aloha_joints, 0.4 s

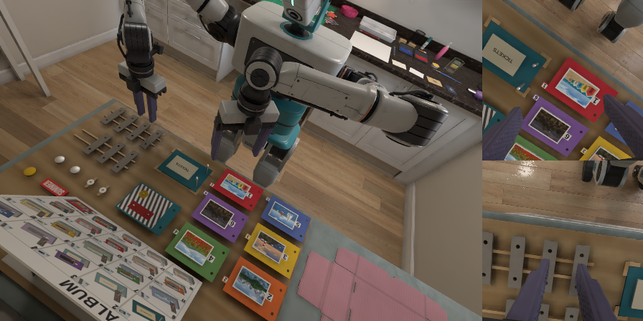R joints -31 129 24 122 113 -63 45, 373 -302 97, -1 -1 -100, 1 100 -1, 36. L joints 116 19 -97 98 -65 89 -58, 401 33 194, 0 0 -100, -69 72 0, 108. Torso joints 360. Camera 793 135 684, -61 -12 -78, -47 86 23
[2.023, 0.325, -1.688, 1.717, -1.141, 1.547, -1.015, 0.84, -0.549, 2.256, 0.415, 2.122, 1.979, -1.107, 0.784, 0.28, 0.360]

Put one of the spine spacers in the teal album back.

[1.944, 0.395, -1.855, 1.656, -1.240, 1.414, -0.754, 0.84, -0.773, 2.342, 0.526, 2.069, 1.903, -0.998, 0.893, 0.28, 0.360]
